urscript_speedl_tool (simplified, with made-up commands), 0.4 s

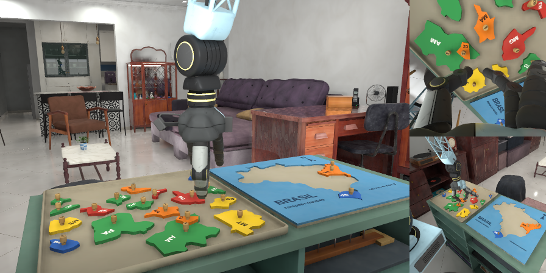R -6 239 683, 1 100 5, 10 -5 99, 21, tips 0 -23 176, 30 117 164, 0 21 178, -30 125 157. Base. Camera 326, 0 19 98, 100 1 0

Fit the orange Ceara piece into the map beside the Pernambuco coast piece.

speedl(in_tool([0.049, -0.065, 0.004, -0.01, -0.02, 0.71]), a=5)
rq_move(219)
set_thumb([0.000, 0.000, 0.000])
set_index([0.000, 0.000, 0.001])
set_middle([0.000, 0.000, 0.000])
set_ring([0.000, 0.000, 0.000])
set_base([0.000, 0.000, 0.000])
